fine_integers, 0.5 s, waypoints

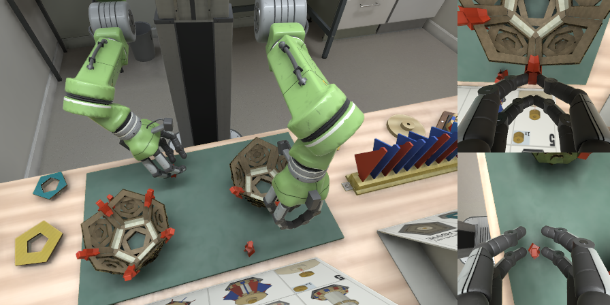R 479 -43 62, 1 50 -87, 100 -3 0, 21, tips 18 -18 147, 18 19 147, -18 19 146, -18 -19 147. L 654 202 108, 11 -2 -99, -18 98 -4, 6, tips 18 9 145, 18 -13 146, -18 -4 144, -18 5 145. Base. Camera 858 63 609, -59 4 -80, 6 100 1
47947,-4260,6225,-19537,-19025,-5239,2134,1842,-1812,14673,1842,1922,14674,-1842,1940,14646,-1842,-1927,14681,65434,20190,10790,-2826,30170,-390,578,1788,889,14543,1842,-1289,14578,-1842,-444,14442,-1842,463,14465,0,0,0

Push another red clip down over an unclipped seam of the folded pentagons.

47936,-4327,6050,-19546,-19025,-5243,383,1842,-853,14673,1842,1004,14678,-1842,1026,14650,-1842,-865,14687,65151,20056,10199,-2820,30187,-388,0,1804,-2112,12639,1842,3089,11404,-1842,3447,11309,-1842,-3437,11363,0,-1,0
